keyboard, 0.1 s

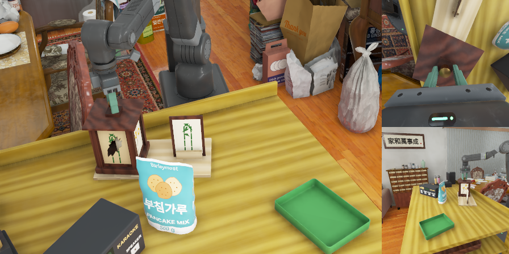R -287 816 1210, 0 100 0, 34 0 -94, 36. Camera 1906, -5 60 80, 100 8 0

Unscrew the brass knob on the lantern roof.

> e13
